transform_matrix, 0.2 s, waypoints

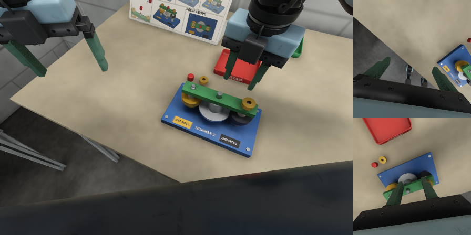R 435 -180 142, 0 -1 -100, -66 -75 0, 47. L 469 165 185, 0 0 -100, 0 -100 0, 110. Camera 202 -8 404, 50 -6 -86, -13 -99 0
right matrix: 0.755 -0.656 0.003 0.435 -0.656 -0.755 -0.007 -0.180 0.007 0.003 -1.000 0.142; gripper: 0.047
left matrix: 1.000 0.001 -0.001 0.469 0.001 -1.000 -0.001 0.165 -0.001 0.001 -1.000 0.185; gripper: 0.110

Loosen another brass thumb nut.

right matrix: 0.423 -0.906 0.000 0.406 -0.906 -0.423 -0.007 -0.189 0.007 0.003 -1.000 0.149
left matrix: 1.000 0.001 0.000 0.469 0.001 -1.000 0.000 0.164 0.000 0.000 -1.000 0.185
